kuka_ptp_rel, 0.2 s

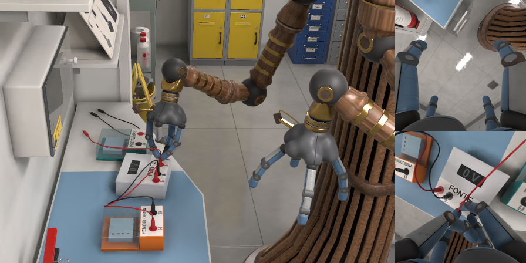R joints 45 16 -62 116 27 -103 156, 609 -77 102, 22 30 -93, -55 -74 -37, 0, tips 0 34 122, 11 2 178, 0 39 179, -11 2 178. L joints -76 -63 103 144 82 -113 106, 373 455 317, 9 -5 -99, -31 -95 2, 195, tips 0 110 179, 110 0 179, 0 -110 179, -110 0 179. Torso joints 484. Base. Camera 911 1437 1127, -23 -82 -52, -97 25 3

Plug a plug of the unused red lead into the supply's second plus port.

R: PTP_REL {A1 -0.06, A2 0.02, A3 0.01, A4 0.10, A5 -0.01, A6 -0.06, A7 0.09}
R: SET_index({index_x 2.3, index_y -8.3, index_z 1.9})
R: SET_ring({ring_x -3.6, ring_y -8.3, ring_z 3.2})
L: PTP_REL {A1 0.13, A2 0.04, A3 -0.02, A4 0.07, A5 -0.01, A6 0.00, A7 -0.07}
